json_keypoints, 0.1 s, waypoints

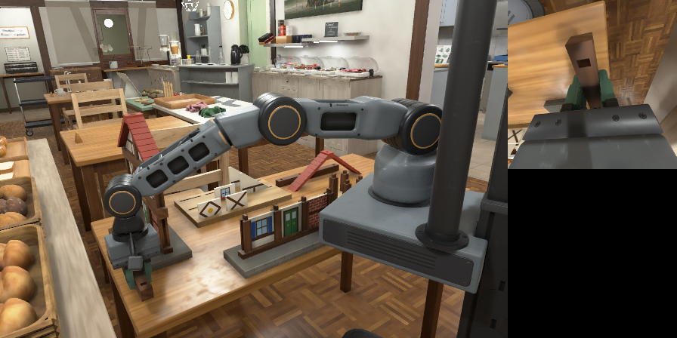R 445 494 62, -1 0 -100, 34 94 0, 24. Base. Camera -157 840 521, 59 -74 -33, -79 -61 -4
{"arm": {"points": [445.4, 493.9, 181.6, 437.3, 473.9, 61.5, 452.2, 514.9, 61.6]}, "base": [0.0, 0.0, 0.000]}

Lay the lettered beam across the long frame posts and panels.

{"arm": {"points": [443.9, 494.8, 215.6, 440.5, 484.9, 95.6, 447.3, 503.7, 95.5]}, "base": [0.2, 0.0, 0.001]}
